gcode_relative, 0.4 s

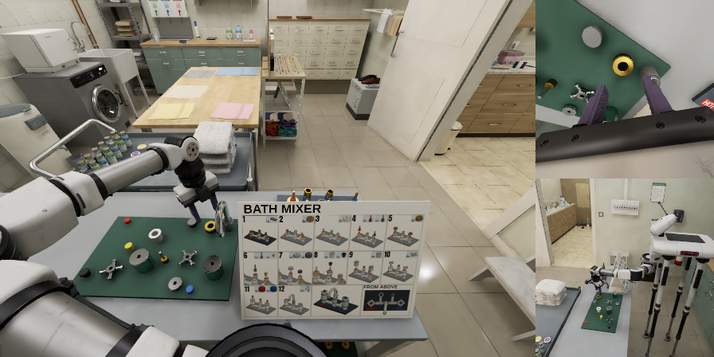R 666 188 956, -10 -10 -99, 69 -73 1, 52. Base. Camera 254 0 1461, 75 0 -66, 0 -100 0

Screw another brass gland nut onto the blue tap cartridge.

G91 G1 X1.0 Y2.0 Z-17.2
